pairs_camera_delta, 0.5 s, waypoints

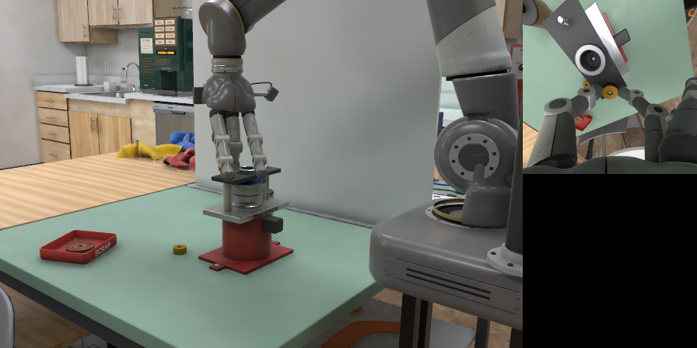R -66 -17 1038, -1 98 22, 31 21 -93, 24, tips 0 -24 176, 30 123 158, 0 23 178, -30 123 158. Camera 415, 1 -98 -22

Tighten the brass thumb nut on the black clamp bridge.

position x=-1 y=+0 z=+0 rotation rx=-0.3 ry=+27.1 rz=+6.0 grip=-19 thumb thumb_x=+0 thumb_y=+23 thumb_z=-10 index index_x=+0 index_y=-15 index_z=+11 middle middle_x=+0 middle_y=-35 middle_z=-17 ring ring_x=+0 ring_y=-15 ring_z=+11
